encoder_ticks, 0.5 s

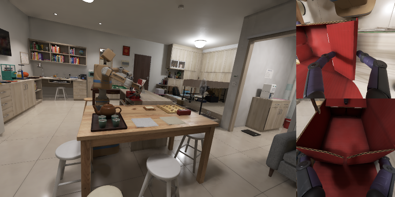R joints 68 36 -84 75 -41 27 132, 452 -93 21, 2 82 -57, 100 -3 0, 126, tips 0 -88 136, 0 86 138. L joints 104 21 -114 85 -53 20 68, 453 117 69, 1 -33 -94, 2 94 -33, 54, tips 0 37 146, 0 -34 146. Torso joints 453. Base. Camera -91 -1855 386, 39 90 -19, 92 -38 9
2819,2455,1088,2906,1577,2359,3548,126,0,-88,136,0,86,138,3230,2283,756,3014,1443,2275,2824,54,0,37,146,0,-34,146,453,0,0,2048

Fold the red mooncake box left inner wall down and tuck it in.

2815,2453,1085,2900,1579,2360,3543,126,0,-74,143,0,65,147,3238,2142,707,2933,1360,2264,2855,37,0,29,146,0,-24,145,452,0,0,2048
